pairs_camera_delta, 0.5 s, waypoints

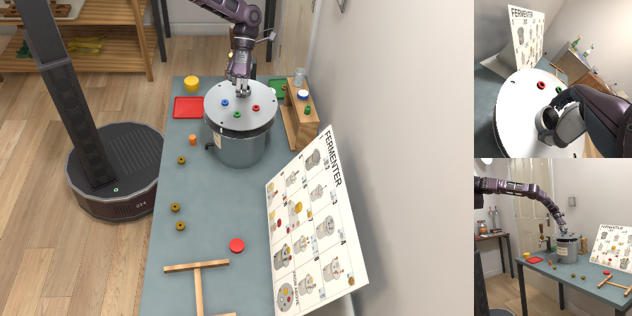R 19 -203 1157, -2 67 74, -20 73 -66, 38, tips 13 12 104, 19 63 106, 5 63 106, -8 36 47, -18 35 43. Base. Camera 1722, 1 -65 -76

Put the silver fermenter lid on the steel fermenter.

position x=-2 y=+5 z=+2 rotation rx=-1.8 ry=-0.2 rz=+0.1 grip=-15 thumb thumb_x=+1 thumb_y=+30 thumb_z=-8 index index_x=-1 index_y=-17 index_z=-5 middle middle_x=+0 middle_y=-15 middle_z=-6 ring ring_x=+0 ring_y=+0 ring_z=+0 little little_x=+1 little_y=-1 little_z=+1 | base forward=+0 left=+0 turn_left=+0.0
